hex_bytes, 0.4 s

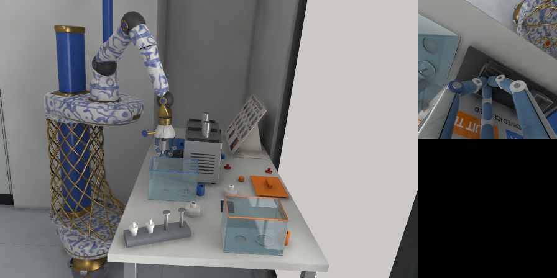R -147 546 1317, 3 100 -5, -1 5 100, 3, tips 0 -9 145, 9 5 145, -8 5 145. Base. Camera 1349, 3 32 95, 100 -9 0

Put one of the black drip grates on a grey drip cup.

6E47FA89B8747B6800FFF800800800800800800800800800800800800
